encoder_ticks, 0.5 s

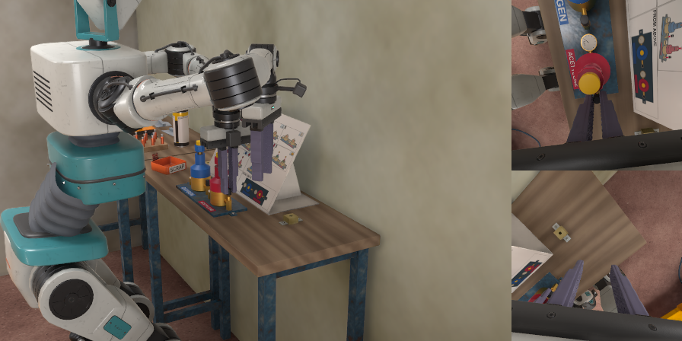R joints 135 69 -124 127 -73 88 105, 341 -292 164, 0 1 -100, -78 -63 0, 48. L joints 93 -7 -95 89 92 -84 5, 344 -117 67, 1 0 -100, 100 -2 1, 12. Torso joints 253. Base. Camera -354 -1477 629, 47 82 -32, 87 -50 0
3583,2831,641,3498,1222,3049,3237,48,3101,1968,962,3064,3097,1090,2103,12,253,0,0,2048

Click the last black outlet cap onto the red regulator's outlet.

3582,2831,641,3496,1222,3048,3236,48,3076,1967,941,3061,3074,1109,2103,0,253,0,0,2048
